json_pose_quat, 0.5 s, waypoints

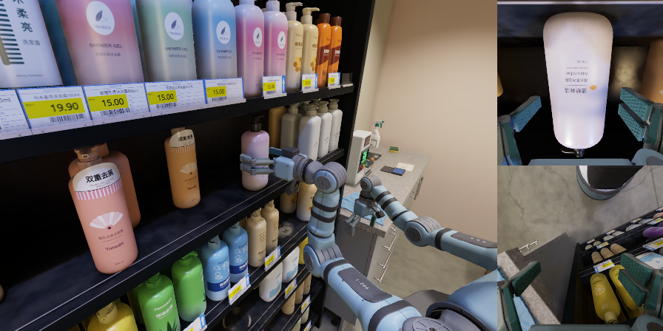R 552 -212 927, 0 0 -100, 0 100 0, 120. L 544 299 1355, 90 44 0, -44 90 0, 120. Camera -61 560 1598, 86 -34 -39, -37 -93 -1
{"right": {"position": [0.552, -0.212, 0.927], "rotation": [0.001, 0.000, -1.000, 0.000], "gripper": 0.120}, "left": {"position": [0.544, 0.299, 1.355], "rotation": [0.689, -0.159, 0.689, 0.158], "gripper": 0.120}}

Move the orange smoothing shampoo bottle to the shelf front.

{"right": {"rotation": [0.000, 0.000, -1.000, 0.000]}, "left": {"position": [0.453, 0.332, 1.358], "rotation": [0.684, -0.193, 0.676, 0.194]}}
